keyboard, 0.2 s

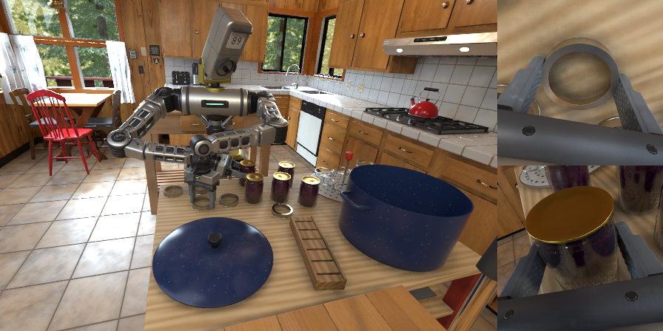R 17 424 889, 97 26 -4, -5 0 -100, 69. L -137 468 722, 0 100 0, -91 0 42, 70. Base. Camera 482, 2 41 91, 100 -5 0

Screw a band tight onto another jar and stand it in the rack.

R> x15 L> x12
